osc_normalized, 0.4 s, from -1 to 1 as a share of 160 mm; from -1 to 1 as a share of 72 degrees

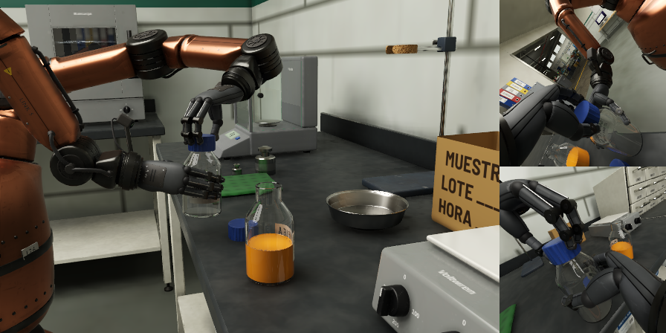R 553 175 102, 20 92 -35, 98 -21 0, 59, tips 12 4 105, 17 75 106, 3 77 105, -11 79 102. L 547 177 169, -6 -33 -94, 18 92 -34, 39, tips 12 -14 105, 18 -64 105, 4 -67 105, -11 -62 102. Camera 1016 -453 310, -49 84 -24, 87 50 -3

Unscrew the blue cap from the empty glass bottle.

[0.000, 0.000, 0.000, 0.000, 0.000, 0.000, -0.10, 0.004, 0.006, -0.009, 0.000, -0.020, -0.011, 0.000, -0.023, -0.006, 0.006, -0.006, -0.001, 0.000, 0.000, 0.000, 0.000, 0.000, 0.000, 0.38, 0.000, 0.000, 0.000, 0.000, 0.000, 0.000, 0.000, 0.000, 0.000, 0.000, 0.000, 0.000]
